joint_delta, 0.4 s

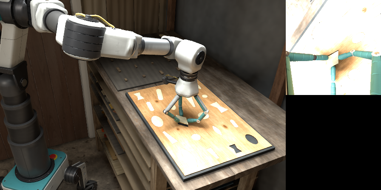R joints 82 137 -102 109 91 -72 10, 12 -735 9, -2 2 -100, 77 -64 -3, 34, tips 0 -23 167, 21 11 167, -20 11 167. Torso joints 338. Base. Camera -854 -833 716, 80 23 -56, 28 -96 0

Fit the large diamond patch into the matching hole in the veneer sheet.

R504494484494494512504485t500504498i498497499m502498499 B500500500
